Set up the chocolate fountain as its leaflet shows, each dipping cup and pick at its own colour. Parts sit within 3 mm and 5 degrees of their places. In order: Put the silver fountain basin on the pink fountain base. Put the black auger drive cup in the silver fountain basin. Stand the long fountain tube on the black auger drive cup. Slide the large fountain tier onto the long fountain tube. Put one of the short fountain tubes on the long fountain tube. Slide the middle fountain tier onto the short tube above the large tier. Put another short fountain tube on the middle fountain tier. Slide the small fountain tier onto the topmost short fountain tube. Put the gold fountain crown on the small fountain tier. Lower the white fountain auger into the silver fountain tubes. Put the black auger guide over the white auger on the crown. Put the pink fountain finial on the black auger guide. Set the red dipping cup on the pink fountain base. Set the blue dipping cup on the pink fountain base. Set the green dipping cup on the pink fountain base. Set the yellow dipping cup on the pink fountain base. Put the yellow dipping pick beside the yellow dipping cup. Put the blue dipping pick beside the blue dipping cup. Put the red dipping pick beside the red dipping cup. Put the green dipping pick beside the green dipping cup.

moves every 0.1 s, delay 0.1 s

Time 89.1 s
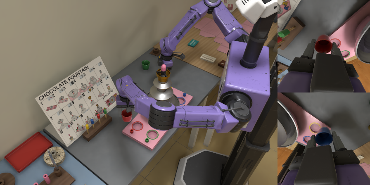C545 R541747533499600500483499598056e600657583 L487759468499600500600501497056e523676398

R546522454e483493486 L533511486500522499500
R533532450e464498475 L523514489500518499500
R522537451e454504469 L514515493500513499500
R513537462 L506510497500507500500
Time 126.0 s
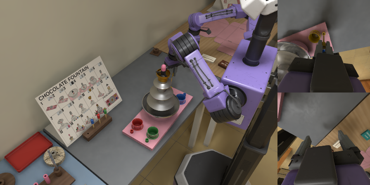C545 R582739583500600500479500598094e665676595 L549746533500600501591500542013e547646461

L500520500
L500519500501500501500
L500518500
L501519499
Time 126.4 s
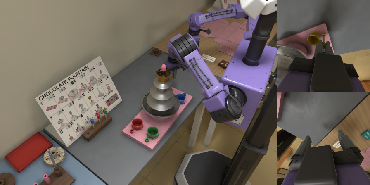C545 R582739583500600500479500598094e665676595 L549752533499600501591500542013e547648464

L500520500
L500519500
L500513500
hold
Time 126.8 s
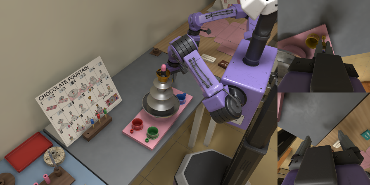C545 R582739583500600500479500598094e665676595 L549758533499600502591500542013e547651466

hold
hold
L500500500
hold
L500500500500500500509
